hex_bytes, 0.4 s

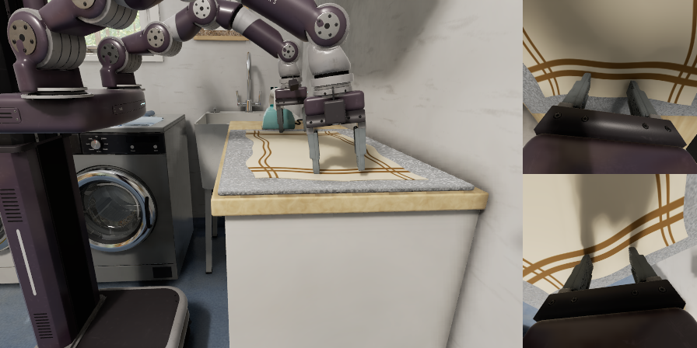R 138 144 515, 14 99 -3, 97 -15 -19, 66. L 102 146 945, 9 100 -2, -98 9 20, 66. Camera 1064, 0 30 95, 100 0 0

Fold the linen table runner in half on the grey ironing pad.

7CA74980F8398068024C182789C8197C88137F84C4
